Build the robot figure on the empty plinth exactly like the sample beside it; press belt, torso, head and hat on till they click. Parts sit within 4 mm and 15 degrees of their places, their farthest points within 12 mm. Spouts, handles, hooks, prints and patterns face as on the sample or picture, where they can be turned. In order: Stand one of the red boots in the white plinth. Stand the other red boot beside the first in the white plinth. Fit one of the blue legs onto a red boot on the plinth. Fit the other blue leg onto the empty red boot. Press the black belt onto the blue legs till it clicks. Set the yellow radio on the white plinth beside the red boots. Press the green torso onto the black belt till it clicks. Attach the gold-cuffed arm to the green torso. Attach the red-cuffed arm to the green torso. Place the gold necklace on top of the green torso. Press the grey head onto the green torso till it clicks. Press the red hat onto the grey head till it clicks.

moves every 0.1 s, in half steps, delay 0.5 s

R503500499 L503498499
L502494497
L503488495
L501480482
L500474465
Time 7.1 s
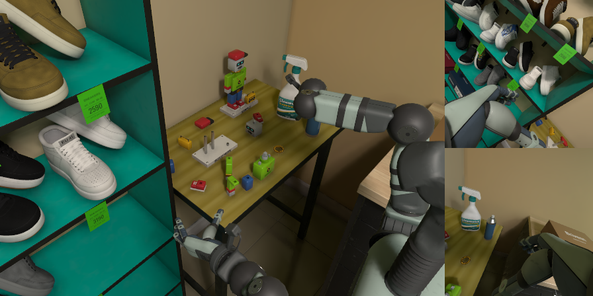C541 R570663472481591537589500546081t513490603i518589604m503590605r489590602e602617399 L488664373499512599595470505081t513510603i518411604m503411605r489410602e504648263

L495476441
L493484422
L490496406
L489502396e520598423
L490508394e523608433
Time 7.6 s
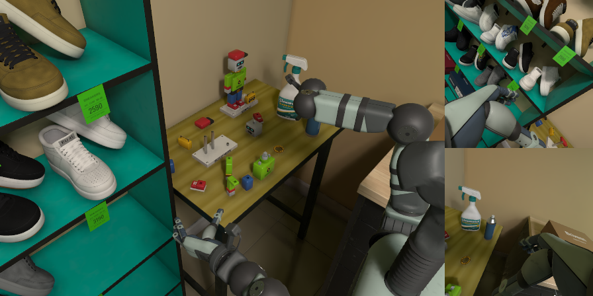C541 R570663473481591537589500546081t513490603i518589604m503590605r489590602e602617399 L488661369499513599595470505081t513510603i518411604m503411605r489410602e506649259

L489512396
L492514400
L492514407
L492514419e541574471
L495512434
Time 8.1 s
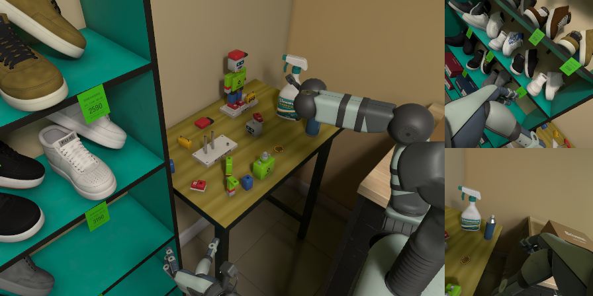C541 R570663472481591537589500546081t513490603i518589604m503590605r489590602e602617399 L485660345499512599595470505081t513510603i518411604m503411605r489410602e512671239

L497508454
L500502472
L501502487
L503500495
hold
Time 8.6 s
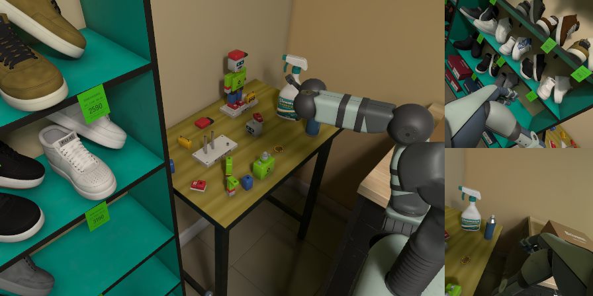C541 R570663472481591537589500546081t513490603i518589604m503590605r489590602e601617399 L482664321499512599595470505081t513510603i518411604m503411605r489410602e522693230

hold
hold
hold
hold
L506496501
hold
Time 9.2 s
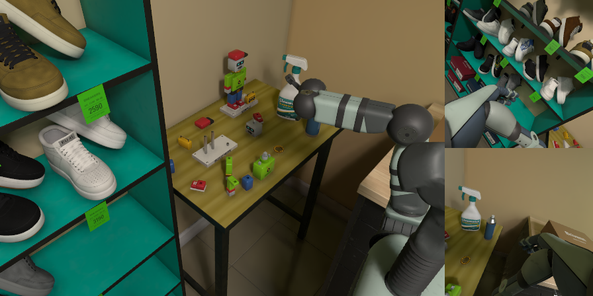C541 R570663472481591537589500546081t513490603i518589604m503590605r489590602e601617399 L482664317499513599595470505081t513510603i518411604m503411605r489410602e524697229

hold
L503498502
R504494500e499494502 L503494502e504494498
R504482500e499482502 L503482502e504482498
R504468500e499468502 L504468500e503468499
R504456500e497460498 L504452500e497456501
R502444501e493458496 L503442499e494448503
R502450501e494458499 L503448499e496452502
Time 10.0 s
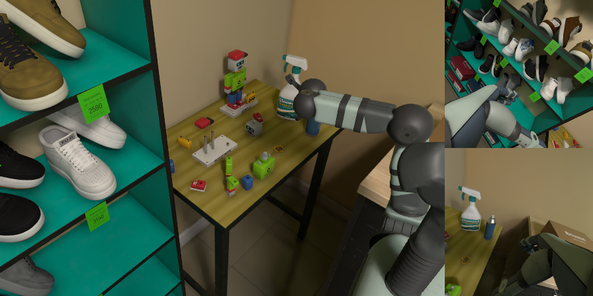C541 R570663472481591537589500546081t513490603i518589604m503590605r489590602e601617399 L482664317499512599595470505081t513510603i518411604m503411605r489410602e524696229

R502456501e497458501 L503456502e500456500
R504458500e499458502 L503458502e501458498
R504458500e500458500 L504456500e500458500
R504460500e500458500 L504458500e500460500
R504460500e499458502 L504460500e503460499
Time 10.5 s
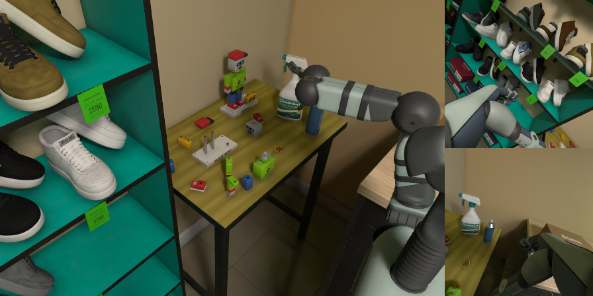C541 R570650472481591537589500546081t513490603i518589604m503590605r489590602e601607398 L482651317499513599595470505081t513510603i518411604m503411605r489410602e523684229

R503468502e501458505 L503468502e505466499
R503484502e503472506 L503482502e505480499
hold
L503498499
hold
